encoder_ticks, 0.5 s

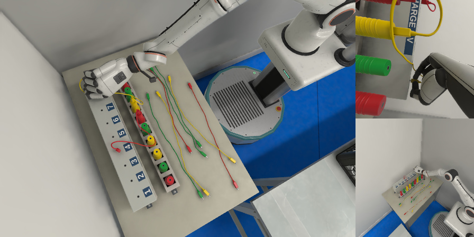R joints 13 59 77 -5 -38 -44, 947 -196 161, 67 -60 -45, 72 66 20, 0, tips 21 53 154, 26 79 158, 9 65 89, -14 62 79, -31 59 72. Torso joints 580. Base. Camera 849 273 891, -20 -25 -95, -89 45 7
2194,2720,2919,1990,1617,1553,0,21,53,154,26,79,158,9,65,89,-14,62,79,-31,59,72,580,0,0,2048

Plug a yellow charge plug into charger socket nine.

2195,2731,2915,1993,1608,1553,0,27,76,142,31,55,143,9,65,89,-15,62,79,-30,59,72,579,0,0,2048
